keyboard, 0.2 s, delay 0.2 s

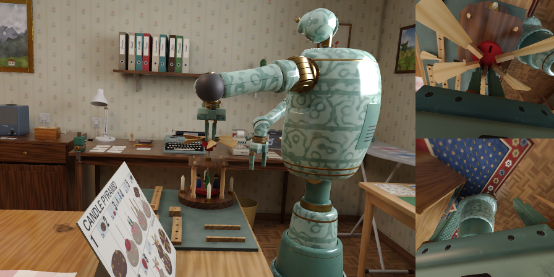R 277 397 1726, -1 100 0, 62 1 78, 110. L 20 209 1344, 0 100 -7, 100 0 7, 14. Base. Camera 483, 1 15 99, 100 -5 0

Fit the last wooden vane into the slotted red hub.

L> a7 r14 s9 q3
